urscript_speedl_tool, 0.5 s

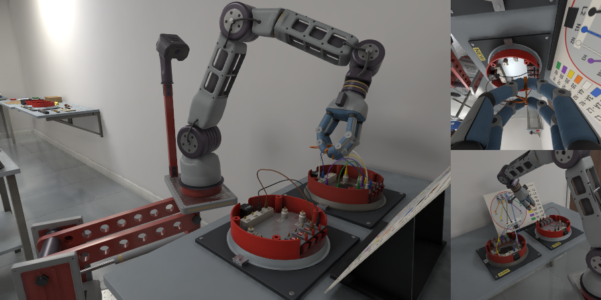R 257 206 701, -40 85 -34, 65 0 -76, 0, tips 19 -8 145, 18 7 146, -18 8 146, -18 -7 146. Base. Camera 414, -1 27 96, 100 2 0

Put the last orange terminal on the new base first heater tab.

speedl(in_tool([0.008, 0.015, 0.183, -0.01, -0.32, 0.03]), a=5)
rq_move(255)
set_thumb([0.000, -0.003, 0.002])
set_index([0.000, 0.003, 0.004])
set_middle([0.000, 0.003, 0.004])
set_ring([0.000, -0.004, 0.004])
set_base([0.000, 0.000, 0.000])
